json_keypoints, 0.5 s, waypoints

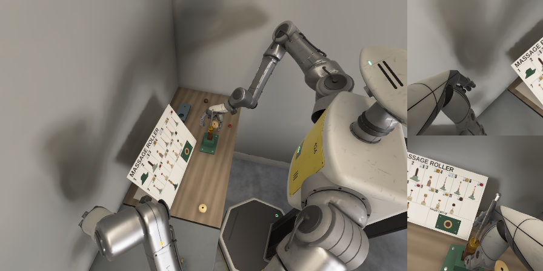R 511 -218 159, 1 32 -95, 100 1 1, 67, tips 12 10 134, 25 98 135, 7 90 136, -11 43 71. L 581 397 341, 0 0 -100, -100 0 0, 104, tips 9 10 133, 25 -112 135, 7 -113 135, -11 -113 131. Base. Camera 304 431 982, 21 -56 -80, -92 -40 4
{"right": {"points": [510.1, -257.0, 273.0, 467.4, -218.9, 158.9, 554.8, -217.7, 160.0], "thumb": [11.9, 10.1, 134.0], "index": [25.5, 97.8, 135.4], "middle": [6.9, 89.6, 135.5], "ring": [-10.7, 43.2, 71.3]}, "left": {"points": [581.4, 397.5, 460.6, 519.4, 397.4, 340.6, 643.1, 397.4, 340.5], "thumb": [8.8, 9.9, 133.1], "index": [24.9, -112.5, 134.8], "middle": [6.5, -112.6, 135.3], "ring": [-11.3, -113.2, 131.3]}, "base": [0.0, 0.0, 0.000]}

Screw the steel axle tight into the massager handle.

{"right": {"points": [548.0, -235.7, 270.8, 499.8, -245.2, 157.9, 520.6, -194.1, 158.2], "thumb": [14.5, 25.5, 133.9], "index": [25.6, 77.3, 135.4], "middle": [6.9, 75.4, 135.6], "ring": [-10.6, 43.2, 71.4]}, "left": {"points": [582.5, 397.6, 459.6, 520.4, 397.3, 339.7, 644.1, 397.3, 339.5]}}
